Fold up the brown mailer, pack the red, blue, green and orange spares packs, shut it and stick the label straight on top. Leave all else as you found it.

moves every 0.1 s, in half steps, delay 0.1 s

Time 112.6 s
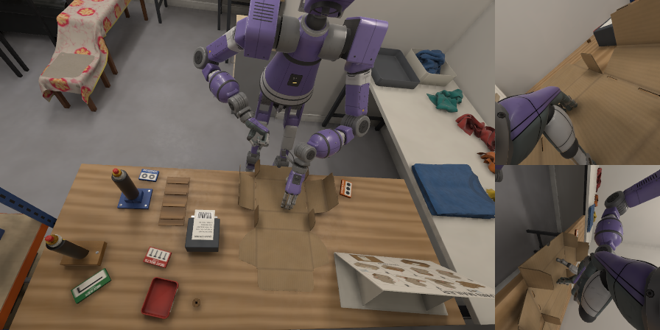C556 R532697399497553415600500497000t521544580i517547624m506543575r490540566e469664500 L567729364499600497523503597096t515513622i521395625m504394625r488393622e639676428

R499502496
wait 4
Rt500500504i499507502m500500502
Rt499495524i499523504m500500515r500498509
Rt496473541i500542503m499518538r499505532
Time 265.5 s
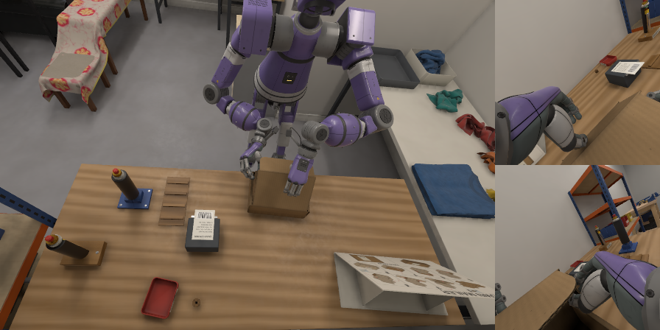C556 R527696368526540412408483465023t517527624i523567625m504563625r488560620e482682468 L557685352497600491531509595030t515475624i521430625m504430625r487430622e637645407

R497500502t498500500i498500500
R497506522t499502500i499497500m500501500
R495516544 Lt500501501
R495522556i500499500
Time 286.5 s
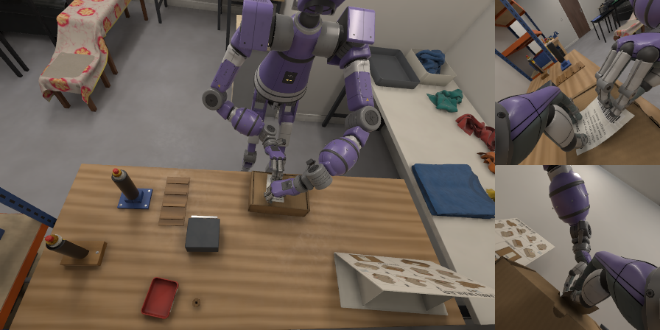C556 R555705373506554416514416447000t514539624i521550626m505552623r488549621e482679456 L551709353499600500600501502030t515476624i521431625m504432625r487430622e623645403

Rt501494500i500508501m500507501r500507500
Rt501490500i500514501m500509501r500511500
Rt500490500i500511500m500506501 Lm500495502
Rt500492500i500504499m499503501r500506500 L504510502t499504501i500497501
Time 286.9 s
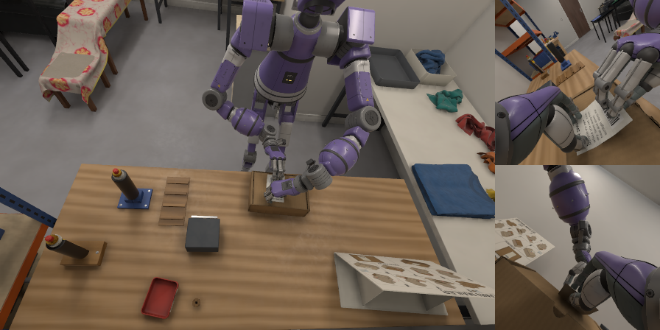C556 R554705373506554416514416447014t516531624i521561627m505560624r488559621e482679456 L551709353500600500600500502033t515478624i521429626m504431625r487430622e623645403

Rt499495500 Lt499503501
Lt500501501
Rt498499500 L501512502i499498500
R499500498t498500500 Lt499500500i499499500m500496501
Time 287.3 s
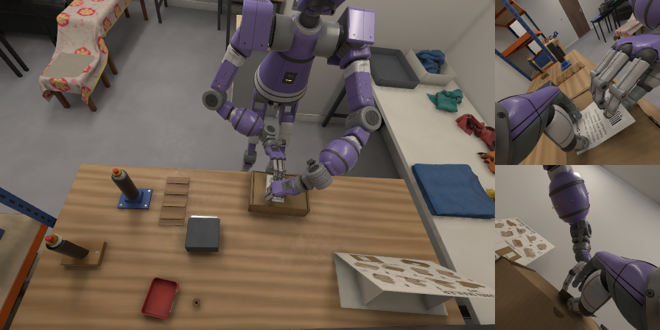C556 R555705372506554416514416447021t516526624i521563626m504562625r488562621e482679456 L551709353500600500600500502035t515479625i521428626m504430626r487430622e623645403

Rt498501500 Lt500499500
Rt498502500 L501510502i500501500
Rt498502500 Lt500498499i500501499
Rt498502500 Lt500497499i500502499m500497501
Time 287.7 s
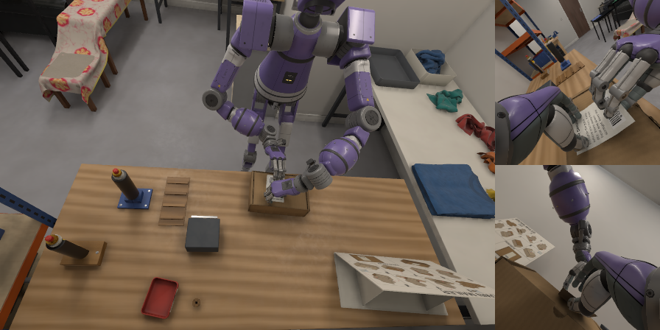C556 R555705372506554416514416447020t515527624i521562626m504562625r488562621e482679456 L551709353500600500600500502036t515479625i520428626m504430626r487430622e623645403

Lt500496499
Rt499501501 L501510502t500496499i501501500
Lt500496499
Rt500501500 L501512502t500496500i500501500m500498501
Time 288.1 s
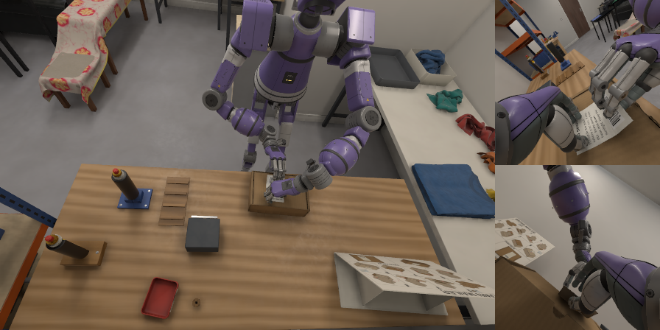C556 R554705372506554416514416447018t515529625i521562626m504562625r488562621e482679456 L551709353500600500600500502033t515477624i521430625m504430625r487430622e623645403

R497502500
hold
hold
hold
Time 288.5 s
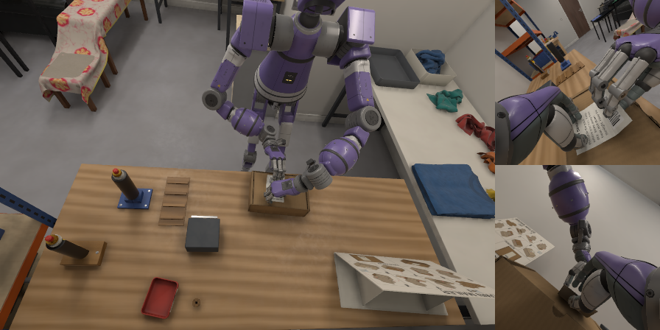C556 R554705372506554416514416447017t515530624i521562626m504562625r488562621e482679456 L551709353500600500600500502030t515475624i521431625m504430625r487430622e623645403

Rt500501500
Lt501498500
R501500502
R502502506 Lm500499502
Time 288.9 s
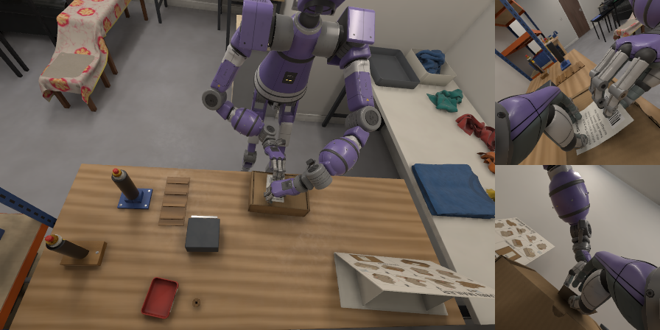C556 R554705372506554416514416447016t515531624i521562626m504562625r488562621e482679456 L551709353500600500600500502030t515475624i521431625m504430625r487430622e623645403

R503502510
R503502510
R502502509
R502504509
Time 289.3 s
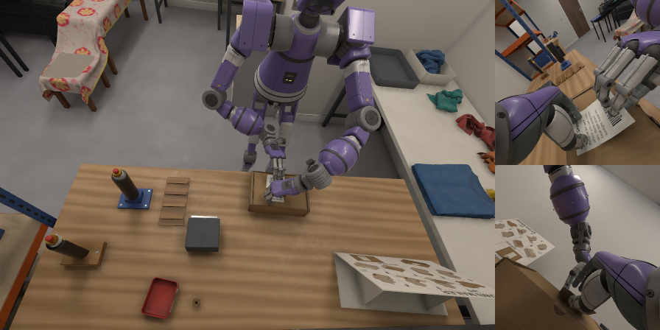C556 R555706375506554416514416447016t515531624i521562626m504562625r488562621e482680457 L550709353500600499600500502030t515476625i521431625m504431625r487430622e623645403

R502504509 Lm499498501
R502502509
R502502509
R500502507
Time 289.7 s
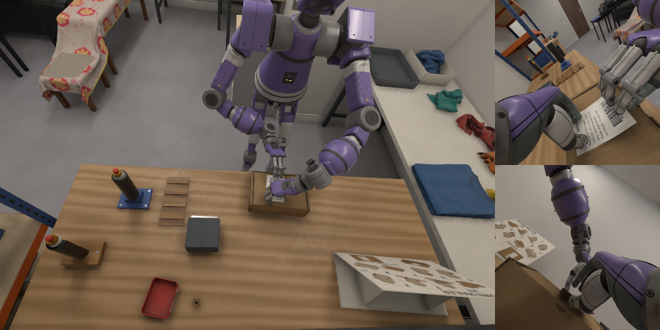C556 R555706377506554416514416447016t515531624i521562626m504562625r488562621e482680458 L550709353500600499600500502030t515475625i521431625m504431625r487430622e623645403

R501502504 Lm500498501
Lt501499499
hold
hold
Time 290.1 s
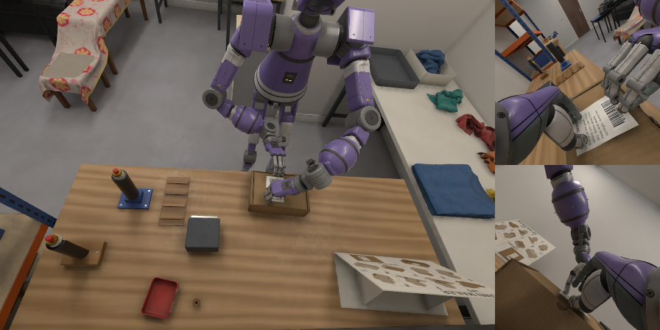C556 R555706378506554416514416447016t515531624i521562626m504562625r488562621e482680459 L550709353500600500600500502030t515475624i521431625m504431625r487430622e623646403

R497486522e488496507
R496470545e479494518
R495462554e476494525 Lt500500501m500497502
R497460547e481494524
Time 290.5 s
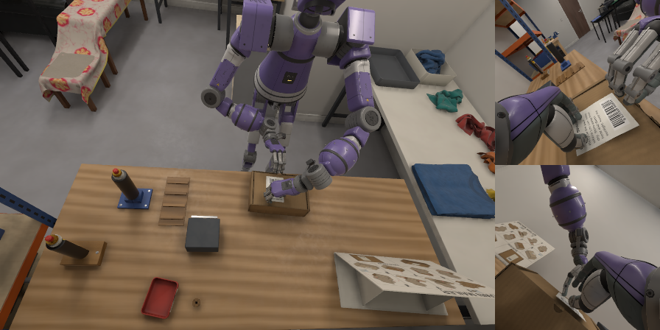C556 R555702384506554416514416447016t515531624i521562626m504562625r488562621e478679462 L550709353499600500600501502029t515475624i521431625m504431625r487430622e623646403

R499472528 Lt500501501
hold
L503514500
Lt500502500
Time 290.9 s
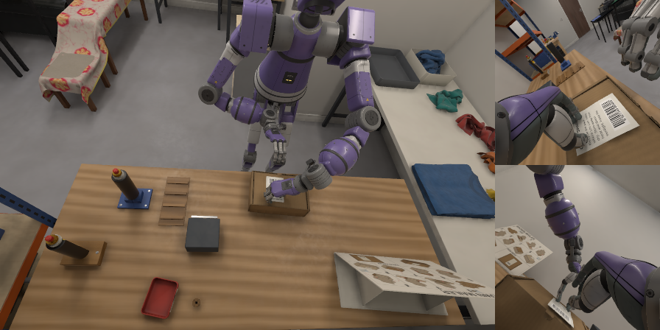C556 R554698389506554416514416447016t515531624i521562626m504562625r488562621e477679464 L550709353500600500600500502029t515474624i521431625m504431625r487430622e623646403

hold
L504512502t500502500
L506512511t500502501
L506512521t499503501m500496502
L504512529t500503501
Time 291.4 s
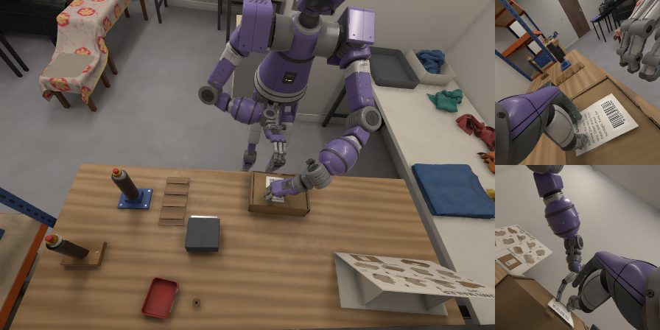C556 R554698389506554416514416447016t515531624i521562626m504562625r488562621e477679464 L551709354499600499600501502029t514475624i521431625m504431625r487430622e625646404

L504514532
L505514531
L505514531t503502500
L505514534
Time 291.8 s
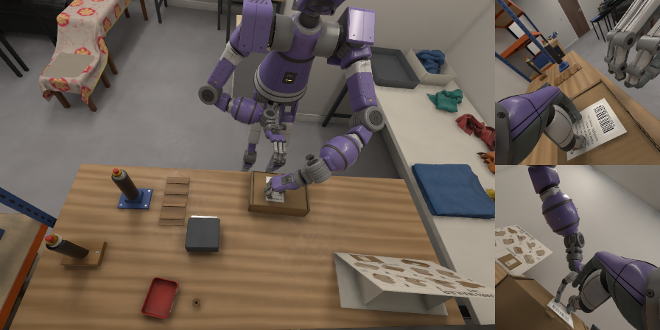C556 R554698389506554416514416447016t515531624i521562626m504562625r488562621e477679464 L551709360500600499600500502031t512476624i521431625m504429626r487430622e629646405

L504514532t505501500m501499500
L504512532t505500500
L504512532
L504512532m500499501
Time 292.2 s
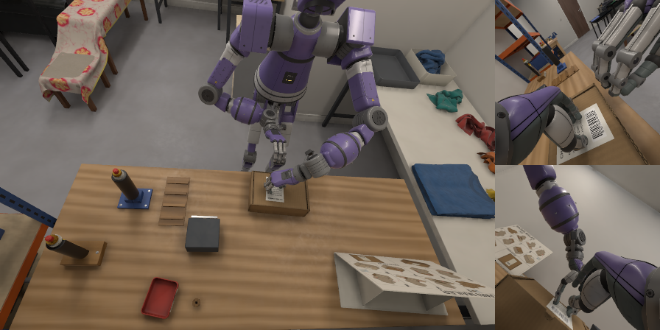C556 R554698389506554416514416447016t515531624i521562626m504562625r488562621e477679464 L551710365500600499600500502032t515477624i521431625m504430625r487430622e632647406

L504512529
L504512529
L504512532
L504512532t501500500
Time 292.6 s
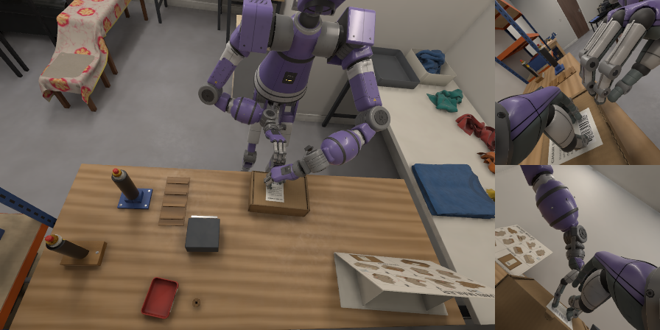C556 R554698389506554416514416447016t515531624i521562626m504562625r488562621e477679464 L552710371500600499600500502031t516476624i521431625m504431625r487430622e636648408

L504512529t501499501
L503512520
hold
hold
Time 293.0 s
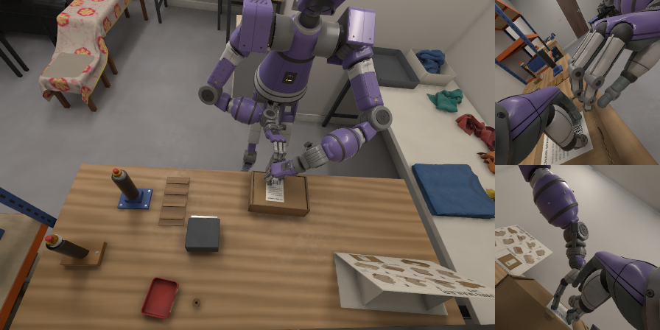C556 R554698389506554416514416447016t515531624i521562626m504562625r488562621e477679464 L552710374500600499600500502030t514475625i521431625m504430625r487430622e638648409

Lm500499501
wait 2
R486486525t500495500i500505500m500506501r500506500 L504472505t503506500i500495500m500494501r500495500
R475470551t500489500i500511500m500512501r500511500 L508432504t503513499i500489500m500486500r500489500
R469462565t500484500i500516500m500516500r500512500 L513402498t500516499i500485500m500483499r500486500
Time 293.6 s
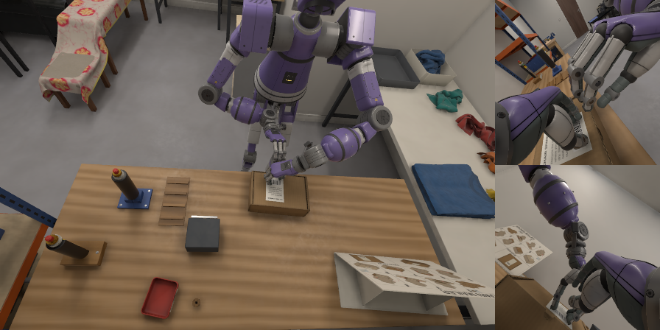C556 R553696392506554416514416447021t515529624i521565626m504565625r488566621e473677467 L552706374500600500600500502036t517479625i521428625m504427626r487428622e640645408

R473468558t500482500i500517500m500517500r500514501 L524406499t498515499i500485500m500486499r500485500
R483482535t500483500i500516500m500516500r500515501 L533408498t498509500e535450497
R494494512r500514500 L535416497
Rr500508499 L522450496
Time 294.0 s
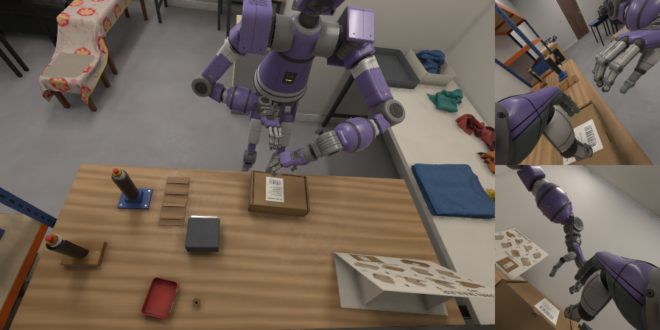C556 R548690402506554416514416447059t515510625i521584626m504584626r488582622e468674472 L557688374500600500600500502068t516494624i521412625m504411625r487412622e645638407

L509482498
hold
hold
hold
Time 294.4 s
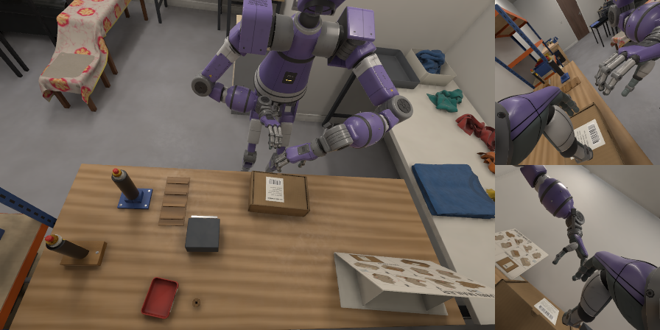C556 R548690402506554416514416447070t515504624i521589626m504589626r488590621e468674472 L560681374500600500600500502070t515496624i521411625m504410625r487411622e648634408

hold
hold
R501502502 L498504501
hold
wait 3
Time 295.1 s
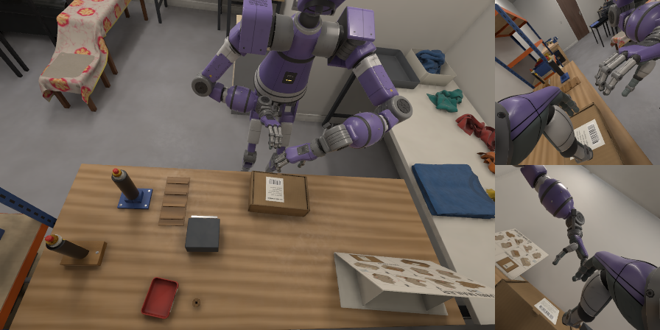C556 R548690402506554416514416447070t515504624i521589626m504589626r488590621e468674472 L559682374500600500600500502070t515496624i521411625m504410625r487411622e648635408

hold
hold
hold
hold
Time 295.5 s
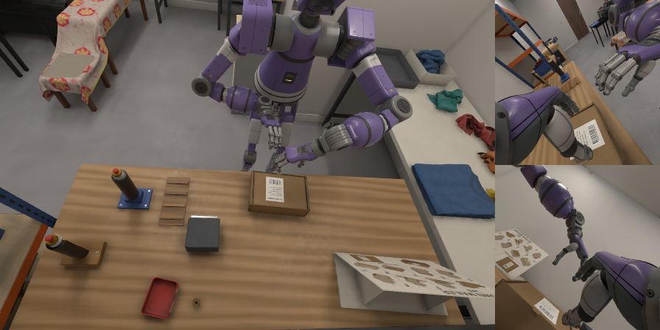C556 R548690402506554416514416447070t515504624i521589626m504589626r488590621e468674472 L559682374500600500600500502070t515496624i521411625m504410625r487411622e648635408

hold
hold
hold
hold
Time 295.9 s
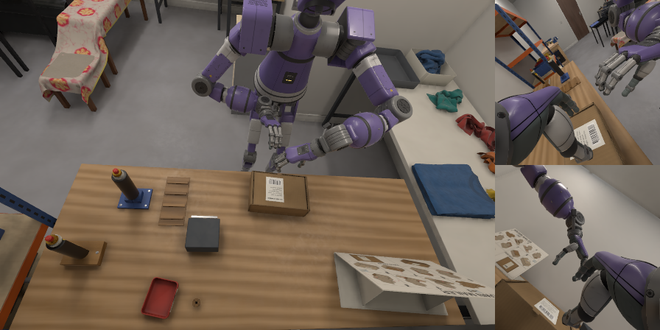C556 R548690402506554416514416447070t515504624i521589626m504589626r488590621e468674472 L559682374500600500600500502070t515496624i521411625m504410625r487411622e648635408

done
